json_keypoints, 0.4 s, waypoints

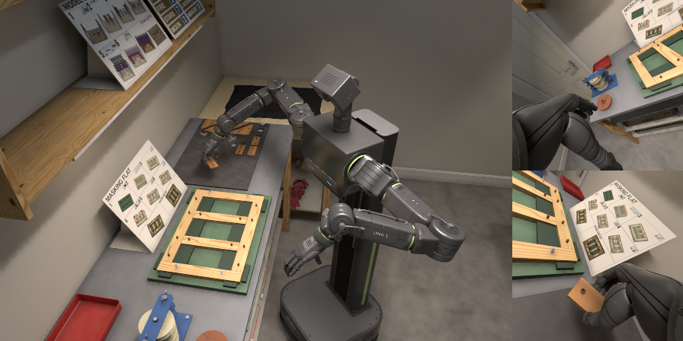R 373 -528 110, -1 -1 -100, 100 1 -1, 33, tips 12 15 105, 20 61 105, 5 61 105, -8 36 47, -18 35 43. L 421 330 284, 0 0 -100, -96 26 0, 81, tips 13 10 103, 18 -89 104, 3 -90 105, -11 -90 102, -24 -88 86. Base. Camera 896 991 1243, -36 -72 -60, -88 47 -3
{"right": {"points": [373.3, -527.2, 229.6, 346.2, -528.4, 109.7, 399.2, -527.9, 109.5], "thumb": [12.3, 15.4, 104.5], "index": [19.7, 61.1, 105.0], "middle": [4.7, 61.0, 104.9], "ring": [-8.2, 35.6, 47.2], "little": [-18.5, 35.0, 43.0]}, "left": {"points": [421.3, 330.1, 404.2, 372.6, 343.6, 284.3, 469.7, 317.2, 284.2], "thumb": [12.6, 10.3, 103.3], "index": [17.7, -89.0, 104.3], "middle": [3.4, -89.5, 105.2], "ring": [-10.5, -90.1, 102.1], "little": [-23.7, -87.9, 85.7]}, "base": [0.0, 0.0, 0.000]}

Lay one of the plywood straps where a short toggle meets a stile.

{"right": {"points": [481.4, -392.4, 229.9, 462.6, -399.7, 110.0, 498.6, -386.4, 109.7], "thumb": [13.2, 32.6, 101.3], "index": [18.9, 52.5, 103.2], "middle": [4.5, 52.5, 102.3], "ring": [-8.3, 35.0, 46.8], "little": [-18.3, 35.0, 43.1]}, "left": {"points": [421.5, 330.2, 404.1, 372.9, 343.6, 284.2, 469.9, 317.2, 284.1]}, "base": [0.0, -0.1, 0.000]}
